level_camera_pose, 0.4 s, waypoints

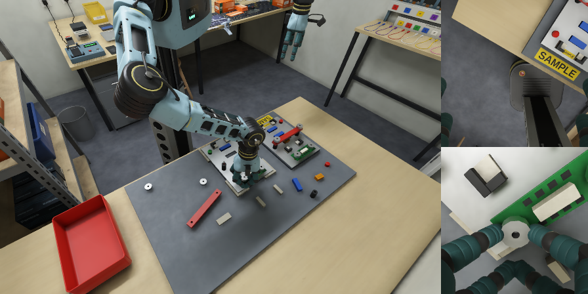R 79 655 423, -1 100 -8, 100 0 -3, 17, tips 19 -15 130, 19 18 130, -19 5 130, -19 -5 130. L 283 401 878, 0 100 0, -42 0 -91, 112, tips 19 66 131, 19 -66 131, -19 -66 131, -19 66 131. Base. Camera 716, -1 75 66, 100 1 0
R520664356499600492600500497017t500500500i500500500m500500500r500500500 L571600469500600500458500409112t500500500i500500500m500500500r500500500 B500500500

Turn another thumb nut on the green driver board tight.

R518664356495600492587500451002t500528484i500460473m500463468r500537468 L571600470500600500458500409112
